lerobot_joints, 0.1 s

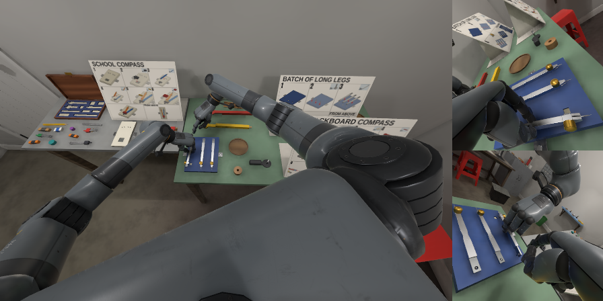R joints 46 27 -38 54 93 -75 -85, 606 -117 63, -2 13 -99, -14 98 14, 0, tips 35 77 94, 30 110 121, 6 40 65, -13 38 59. L joints 40 29 -58 82 78 -58 -54, 514 -4 29, 1 1 -100, 12 99 1, 0, tips 16 -37 124, 24 -55 125, 6 -45 64, -14 -43 57. Torso joints 740. Base. Head -24 61. Camera 109 -26 696, 44 -19 -88, -40 -92 0
{"right_j1.pos": 46.1, "right_j2.pos": 27.1, "right_j3.pos": -37.9, "right_j4.pos": 54.0, "right_j5.pos": 93.3, "right_j6.pos": -75.5, "right_j7.pos": -84.6, "right_grip.pos": 0, "right_thumb_x.pos": 35.0, "right_thumb_y.pos": 77.2, "right_thumb_z.pos": 94.1, "right_index_x.pos": 29.5, "right_index_y.pos": 110.0, "right_index_z.pos": 120.6, "right_middle_x.pos": 5.6, "right_middle_y.pos": 40.2, "right_middle_z.pos": 64.9, "right_ring_x.pos": -13.0, "right_ring_y.pos": 37.8, "right_ring_z.pos": 59.5, "left_j1.pos": 40.1, "left_j2.pos": 28.6, "left_j3.pos": -57.6, "left_j4.pos": 82.1, "left_j5.pos": 78.3, "left_j6.pos": -57.9, "left_j7.pos": -54.3, "left_grip.pos": 0, "left_thumb_x.pos": 15.6, "left_thumb_y.pos": -36.9, "left_thumb_z.pos": 123.9, "left_index_x.pos": 24.2, "left_index_y.pos": -55.1, "left_index_z.pos": 125.0, "left_middle_x.pos": 5.6, "left_middle_y.pos": -45.3, "left_middle_z.pos": 63.8, "left_ring_x.pos": -13.5, "left_ring_y.pos": -42.8, "left_ring_z.pos": 56.6, "t1.pos": 739.7, "forward.pos": 0.0, "left.pos": 0.0, "turn_left.pos": 0.0, "pan.pos": -23.7, "tilt.pos": 61.5}

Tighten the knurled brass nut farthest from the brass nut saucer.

{"right_j1.pos": 46.0, "right_j2.pos": 27.2, "right_j3.pos": -37.9, "right_j4.pos": 54.3, "right_j5.pos": 93.3, "right_j6.pos": -75.5, "right_j7.pos": -84.5, "right_grip.pos": 0, "right_thumb_x.pos": 35.0, "right_thumb_y.pos": 77.0, "right_thumb_z.pos": 94.3, "right_index_x.pos": 30.5, "right_index_y.pos": 109.2, "right_index_z.pos": 121.0, "right_middle_x.pos": 5.6, "right_middle_y.pos": 39.6, "right_middle_z.pos": 65.0, "right_ring_x.pos": -12.8, "right_ring_y.pos": 37.8, "right_ring_z.pos": 59.4, "left_j1.pos": 39.9, "left_j2.pos": 29.0, "left_j3.pos": -57.6, "left_j4.pos": 83.1, "left_j5.pos": 77.9, "left_j6.pos": -57.9, "left_j7.pos": -53.2, "left_grip.pos": 0, "left_thumb_x.pos": 18.8, "left_thumb_y.pos": -50.1, "left_thumb_z.pos": 119.8, "left_index_x.pos": 23.4, "left_index_y.pos": -44.0, "left_index_z.pos": 120.1, "left_middle_x.pos": 5.6, "left_middle_y.pos": -45.1, "left_middle_z.pos": 64.0, "left_ring_x.pos": -13.4, "left_ring_y.pos": -42.4, "left_ring_z.pos": 57.0, "t1.pos": 739.7, "forward.pos": 0.0, "left.pos": 0.0, "turn_left.pos": 0.0, "pan.pos": -23.6, "tilt.pos": 61.4}
